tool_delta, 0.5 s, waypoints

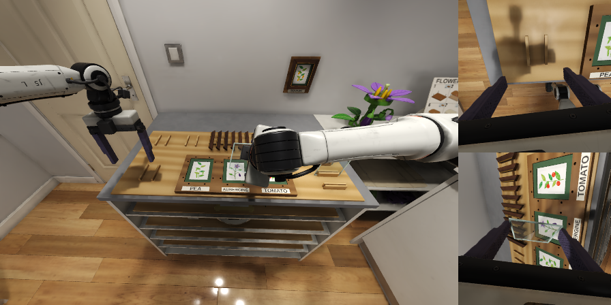R 72 344 342, 1 73 68, -20 67 -72, 99. L -335 377 374, 1 99 -10, 100 0 6, 115. Base. Head 3 43. Camera 502, 0 68 73, 100 0 0

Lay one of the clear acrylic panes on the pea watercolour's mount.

R396542536499498591491 L501500501500500500500 B500500500
